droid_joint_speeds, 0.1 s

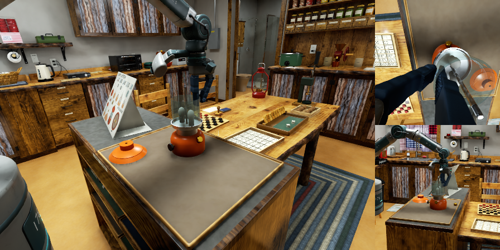R joints -5 48 71 0 60 -67, 706 66 194, 0 0 -100, -95 30 0, 5. Torso joints 289. Camera 251 -470 388, 56 74 -37, 79 -61 -5

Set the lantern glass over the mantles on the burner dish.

[-0.01, 0.01, 0.00, -0.02, -0.01, 0.02, 0.83, 0.000]
